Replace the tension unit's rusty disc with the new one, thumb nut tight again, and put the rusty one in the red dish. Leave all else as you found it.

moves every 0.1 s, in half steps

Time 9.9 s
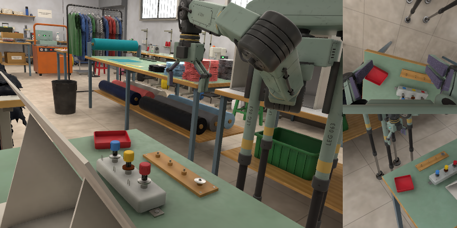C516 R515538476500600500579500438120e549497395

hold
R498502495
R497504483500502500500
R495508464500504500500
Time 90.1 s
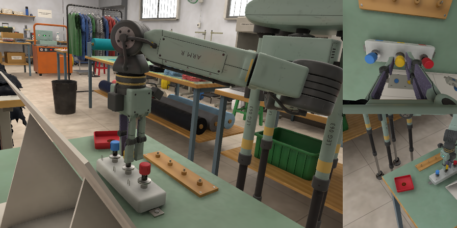C516 R480561395500600500574500433028e568517380

R500500500500386500500
R500500500500384500500
R500498500500384500500
R500500500500388500500
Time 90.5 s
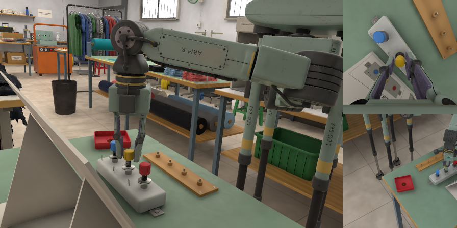C516 R480561395500600500600500498028e568513381

R501500498500384500500
R501500498500384500500
R500500500500384500500
R500498500499388502500
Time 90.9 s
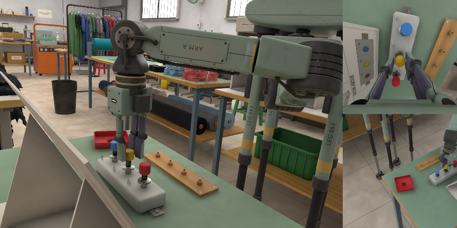C516 R480561395500600500562500579028e569508382

R500500500499386502500
R500500500500386500500
R500500500502388501500
R500500500500386500500e503502499
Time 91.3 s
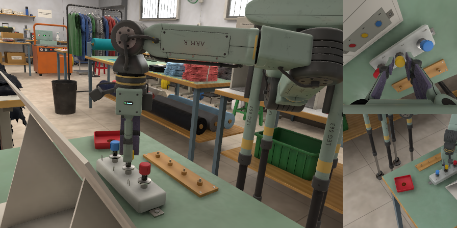C516 R480561395500600500485500599028e570503383

R503500499500386500500
R500500500500384500500e501506498
R500498500500384500500e501504498
R499500502500384500500
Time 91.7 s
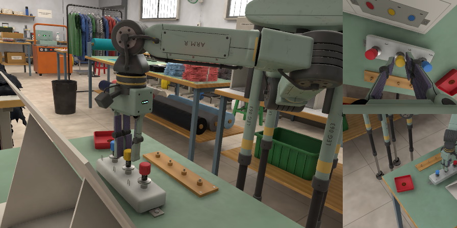C516 R480561395500600500417500556028e570504383

R500500500500388500500e501504498
R500500500500386500500e501506498
R500502500500386500500
R500500500500386500500e500500500
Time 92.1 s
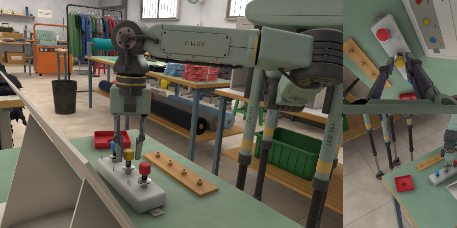C516 R480561395500600500403500477028e570504383

R499498502500392500500e499506497
R500500500500434500500
R500500500500474500500
hold
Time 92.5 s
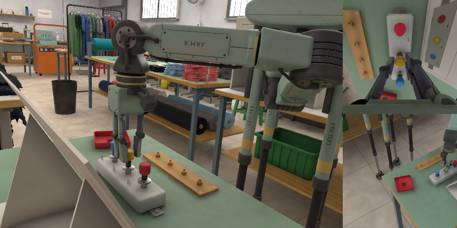C516 R480561395500600500419500441028e570504383

R500500500500500500487
hold
hold
hold
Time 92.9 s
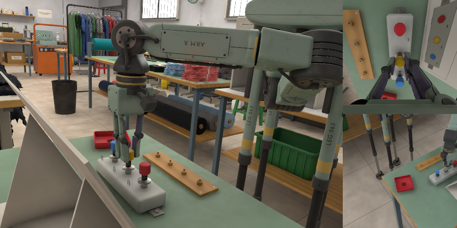C516 R480561395500600500419500441021e570504383

hold
hold
R500500500500508500500
R500500500500546500500
